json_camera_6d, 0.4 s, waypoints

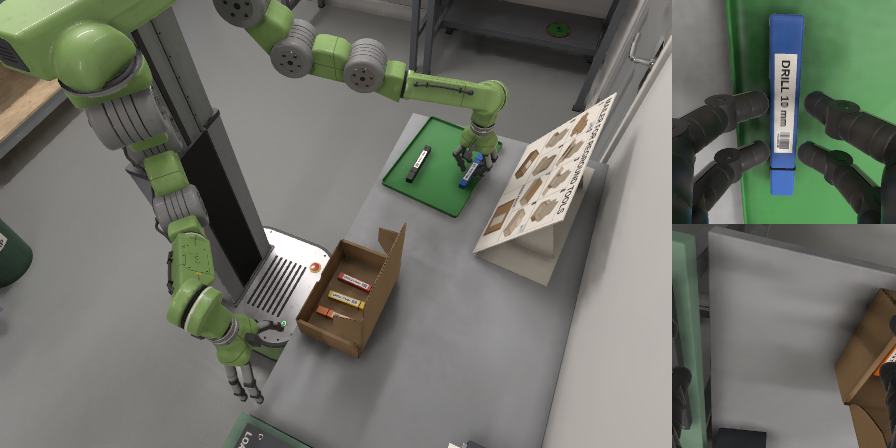R -152 279 975, 32 57 76, 21 -82 53, 126, tips 19 -74 147, 18 74 147, -18 74 147, -18 -74 147. L 389 -164 1355, 8 56 83, -83 -42 37, 21, tips 19 20 145, 18 -17 145, -18 -17 145, -18 17 145. Base. Camera 1900, -9 -55 -83
{"right": {"position": [-0.152, 0.279, 0.975], "rotation": [-0.925, 0.008, 0.380, 0.210, -0.822, 0.529], "gripper": 0.126, "thumb": [0.019, -0.074, 0.147], "index": [0.018, 0.074, 0.147], "middle": [-0.018, 0.074, 0.147], "ring": [-0.018, -0.074, 0.147]}, "left": {"position": [0.389, -0.164, 1.355], "rotation": [-0.556, 0.715, -0.424, -0.827, -0.425, 0.368], "gripper": 0.021, "thumb": [0.019, 0.020, 0.145], "index": [0.018, -0.017, 0.145], "middle": [-0.018, -0.017, 0.145], "ring": [-0.018, 0.017, 0.145]}, "base": [0.000, 0.000, 0.000]}

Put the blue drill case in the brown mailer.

{"right": {"position": [-0.153, 0.280, 0.975], "rotation": [-0.925, 0.008, 0.380, 0.210, -0.822, 0.529], "gripper": 0.126, "thumb": [0.019, -0.074, 0.146], "index": [0.018, 0.074, 0.147], "middle": [-0.018, 0.074, 0.147], "ring": [-0.018, -0.074, 0.147]}, "left": {"position": [0.391, -0.158, 1.367], "rotation": [-0.555, 0.718, -0.420, -0.827, -0.421, 0.373], "gripper": 0.020, "thumb": [0.019, 0.015, 0.147], "index": [0.018, -0.021, 0.146], "middle": [-0.018, -0.020, 0.147], "ring": [-0.018, 0.020, 0.146]}, "base": [0.000, 0.000, 0.000]}
